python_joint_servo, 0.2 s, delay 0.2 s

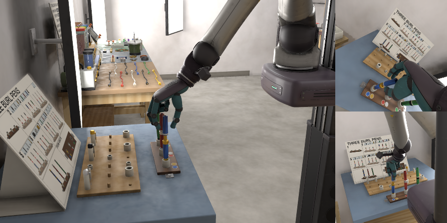R joints -55 44 -43 125 147 22 -118, 490 124 146, 5 1 -100, 100 8 5, 29, tips 16 25 124, 24 69 125, 7 69 125, -10 40 63, -22 39 57. Torso joints 818. Base. Camera 542 1093 514, -6 -95 -32, -100 7 -1
arm.servo_j([-0.964, 0.761, -0.755, 2.181, 2.569, 0.386, -2.067])
arm.gripper.move(0.029)
arm.move_thumb(0.016, 0.025, 0.124)
arm.move_index(0.024, 0.069, 0.125)
arm.move_middle(0.007, 0.069, 0.125)
arm.move_ring(-0.010, 0.040, 0.063)
arm.move_little(-0.022, 0.039, 0.057)
torso.move(0.818)
base.move(0.000, 0.000, 0.000)

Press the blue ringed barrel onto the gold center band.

arm.servo_j([-0.960, 0.662, -0.752, 2.188, 2.501, 0.312, -2.055])
arm.move_index(0.024, 0.068, 0.125)
arm.move_ring(-0.010, 0.040, 0.065)
arm.move_little(-0.021, 0.039, 0.059)
